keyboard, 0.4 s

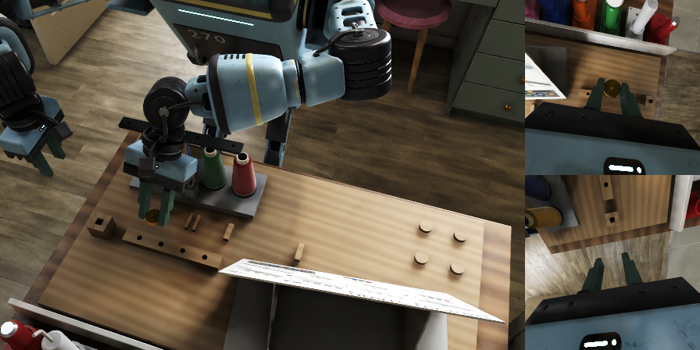R -393 733 554, 0 100 0, -27 0 -96, 33. L -190 741 445, -21 86 -46, -93 -2 38, 28. Base. Camera 966, 0 81 58, 100 0 0

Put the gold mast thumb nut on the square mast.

L> d16 r36 w80 q8 x28
